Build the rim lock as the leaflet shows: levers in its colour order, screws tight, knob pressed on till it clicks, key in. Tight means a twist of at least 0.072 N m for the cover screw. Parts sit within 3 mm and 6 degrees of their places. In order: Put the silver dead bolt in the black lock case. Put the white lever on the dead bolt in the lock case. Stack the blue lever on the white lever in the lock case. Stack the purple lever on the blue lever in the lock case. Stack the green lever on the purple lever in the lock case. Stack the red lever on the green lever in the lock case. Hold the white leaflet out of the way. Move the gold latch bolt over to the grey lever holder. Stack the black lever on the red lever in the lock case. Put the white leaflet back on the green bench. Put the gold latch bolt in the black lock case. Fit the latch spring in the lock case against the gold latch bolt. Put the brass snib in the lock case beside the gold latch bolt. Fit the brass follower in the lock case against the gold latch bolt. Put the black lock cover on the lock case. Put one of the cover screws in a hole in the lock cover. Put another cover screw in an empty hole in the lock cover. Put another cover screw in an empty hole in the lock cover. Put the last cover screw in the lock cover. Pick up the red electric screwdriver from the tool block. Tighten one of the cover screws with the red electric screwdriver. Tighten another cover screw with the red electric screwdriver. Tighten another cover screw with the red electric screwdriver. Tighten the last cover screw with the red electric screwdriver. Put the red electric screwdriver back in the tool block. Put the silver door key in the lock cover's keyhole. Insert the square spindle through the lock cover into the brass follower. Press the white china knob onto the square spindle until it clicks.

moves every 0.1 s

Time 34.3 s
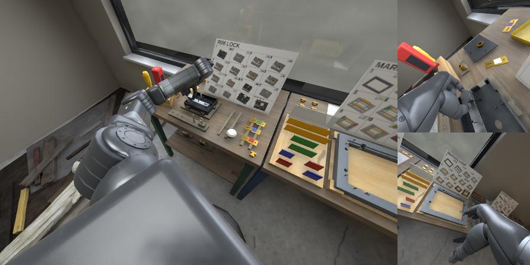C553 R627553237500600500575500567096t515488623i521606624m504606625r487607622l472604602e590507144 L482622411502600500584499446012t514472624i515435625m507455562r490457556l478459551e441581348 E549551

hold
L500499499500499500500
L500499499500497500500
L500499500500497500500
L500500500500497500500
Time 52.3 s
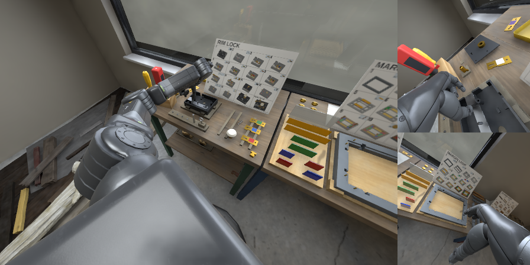C553 R627553237500600500575500567096t515488623i521606624m504606625r487607622l472604602e590507144 L480621412498600499584501446023t515480625i516427626m507457574r490460566l479460559e441580349 E549551

L515470491500514500500
L523469487500522500500
L530470483500528500500
L534471481500532499500
L535472480500534499500
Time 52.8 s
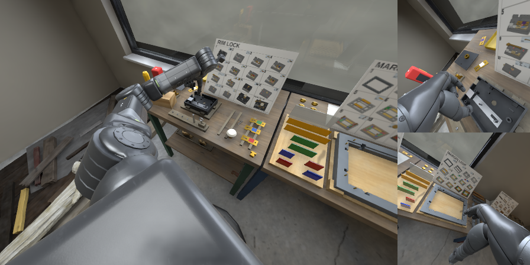C553 R627553237500600500575500567096t515488623i521606624m504606625r487607622l472604602e590507144 L492607405498600500555501417023t515479625i516427626m507457574r490460566l479460559e438575349 E549551

L536471479500535499500e495488502
L536471479500535499500
L536472480499535499500
L536472480499535499500
L536471480500534499500
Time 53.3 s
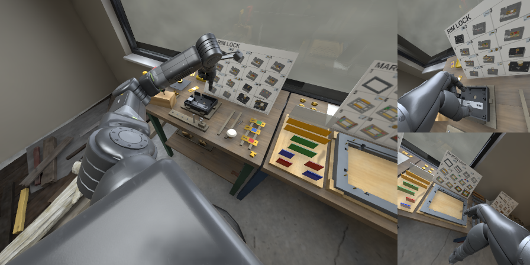C553 R627553237500600500575500567096t515488623i521606624m504606625r487607622l472604602e590507144 L511592395499600501495501400023t515479625i516427626m507457574r490460566l479460559e438571351 E549551

L535471480500534499500
L536472480499535500500
L535472480499534500500
L532475482499531499500
L526478485500526499500
